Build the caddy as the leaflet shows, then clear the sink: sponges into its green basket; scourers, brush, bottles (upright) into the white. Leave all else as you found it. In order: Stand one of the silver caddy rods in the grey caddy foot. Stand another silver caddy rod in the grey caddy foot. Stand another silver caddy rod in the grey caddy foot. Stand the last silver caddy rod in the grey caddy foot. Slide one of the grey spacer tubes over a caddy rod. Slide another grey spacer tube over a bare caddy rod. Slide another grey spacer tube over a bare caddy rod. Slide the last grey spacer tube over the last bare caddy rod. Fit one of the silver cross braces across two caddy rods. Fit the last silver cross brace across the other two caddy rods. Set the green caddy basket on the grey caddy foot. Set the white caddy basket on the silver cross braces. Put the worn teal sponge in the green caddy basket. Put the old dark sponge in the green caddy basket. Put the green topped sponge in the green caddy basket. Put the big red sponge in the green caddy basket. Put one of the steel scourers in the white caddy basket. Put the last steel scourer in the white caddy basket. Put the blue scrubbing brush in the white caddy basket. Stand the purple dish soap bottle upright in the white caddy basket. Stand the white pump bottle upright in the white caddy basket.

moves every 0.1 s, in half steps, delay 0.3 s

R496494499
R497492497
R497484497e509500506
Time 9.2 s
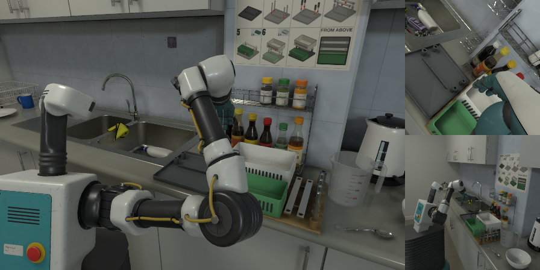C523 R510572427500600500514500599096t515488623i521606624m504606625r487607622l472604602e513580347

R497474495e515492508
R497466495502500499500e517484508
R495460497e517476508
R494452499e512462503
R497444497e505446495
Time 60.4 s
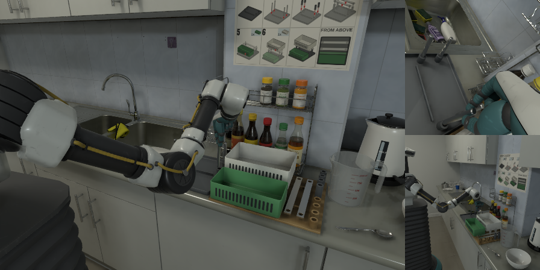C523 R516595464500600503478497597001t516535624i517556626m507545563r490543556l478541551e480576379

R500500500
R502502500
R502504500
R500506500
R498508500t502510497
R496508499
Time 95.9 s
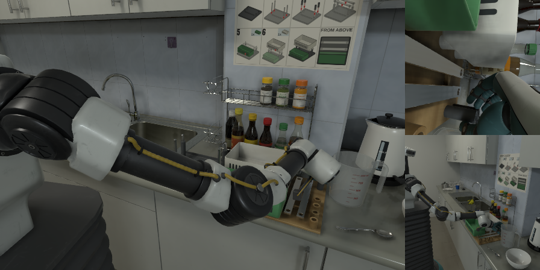C523 R601618439568565533461494592029t515525625i521569625m504569625r488569621l472571610e517572351

R495494497
hold
hold
Rt500506500i500496500m500495500r500495500l500495500
hold
Rt500506500i500496500m500495500r500495500l500495500
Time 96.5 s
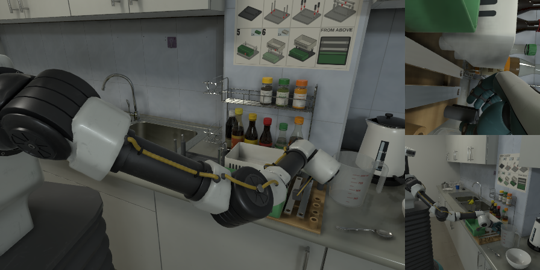C523 R600618438568565533461494592029t515525625i521569625m504569625r488569621l472571610e517572351

Rt500505500i500496500m500495500r500495500l500494500
Rt500505500i500496500m500495500r500495500l500494500
Rt499500500i500496501m501500500r500495500l500494500
Ri500496500r500495500l500494500
Rt500506499i500499500m500497499l500498500
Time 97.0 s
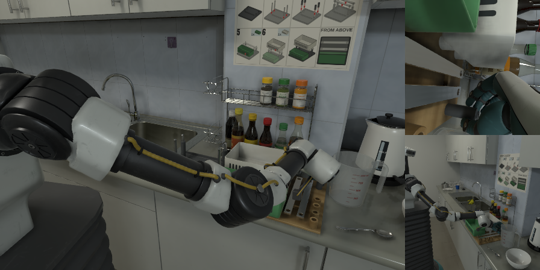C523 R600618438568565533461494592017t515531625i521564625m504564626r488562622l472564610e517572351

Rt501511497i500498499m500495499
Rt502513497
R494492499t501510497i499496498
R489476495i499495498m500494498l500499500
R481458491t499508498
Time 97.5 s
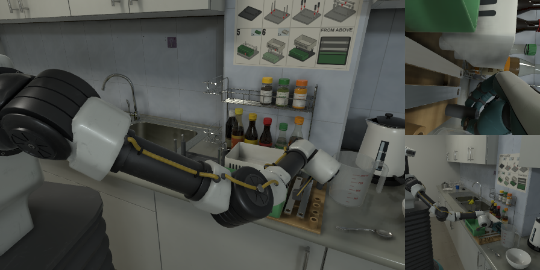C523 R600618438568565533461494592015t515533625i521562626m504563626r488557622l472558610e517572351

R473444492500498500500
R466436498500496500500
R450424511502488500500
R431414521503480503500
R415416527501476504500
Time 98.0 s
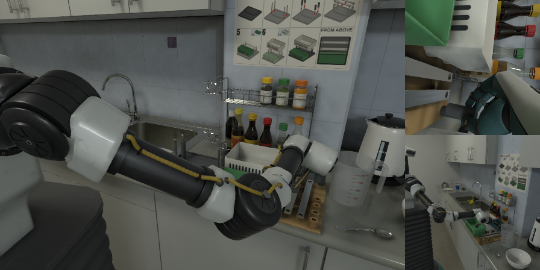C523 R596609438567566534460494591014t516534625i521562625m503563626r488556622l472558610e519572343

R405420529499472504500t499510497m501494498
R397430527497468505500t499512496i500494498
R392440523494466507500m501494497
R388448520493466504500
R385454518491462504500m500493497
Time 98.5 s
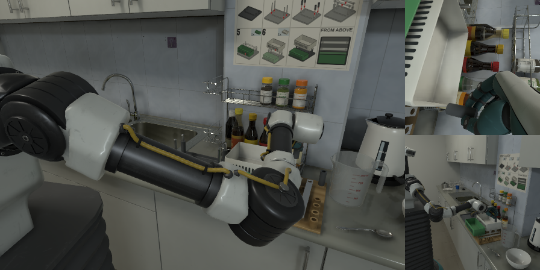C523 R576589444558567547443492582013t516534625i521562625m504563626r488556622l472558610e524564334

R383464517489458503500t498511497
R386472522489456502500
R397484535494456501500
R408494548498458501500
R417504556500462502500
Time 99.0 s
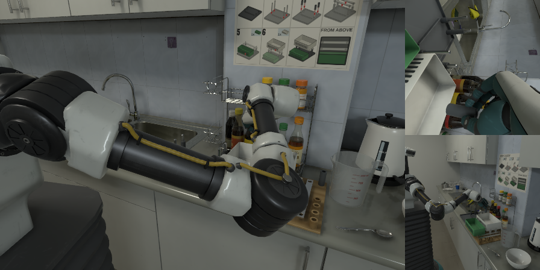C523 R546578450538573557419496559013t516534625i521561625m504563626r488556622l472558610e526561335

R416508560501466502500
R411510563503468503500t499510497i500496499
R403510561503468503500t498508498i500497500m501494498
R398508558504468501500
R392506554506468501500
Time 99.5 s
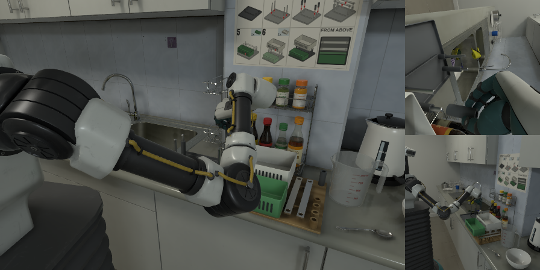C523 R521579464515574566404495527013t515534625i521561625m503563626r488556622l472558610e514574359

R387504549506468501500t499509497
R387502543508468500500
R386498536510470500500
R397500527510472500500
R424512515506480499500
